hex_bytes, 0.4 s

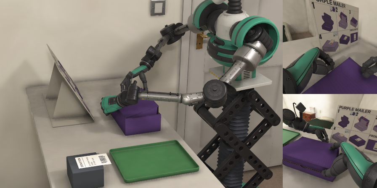R -12 794 1970, 6 86 -51, -95 -10 -28, 81, tips 14 2 125, 23 95 125, 8 102 124, -10 40 66, -21 39 60. L -124 832 1874, 1 70 71, 100 0 -2, 0, tips 15 -42 124, 24 -50 125, 7 -50 125, -10 -41 60, -21 -40 55. Base. Camera 900, 1 38 93, 100 -2 0

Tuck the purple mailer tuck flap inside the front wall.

7CF7B285091E8098AB3E080E7CE7FD8008008007F57C4803800800800800800800800800800800800800FFF800800800800800800800800800800800800800800800800800800
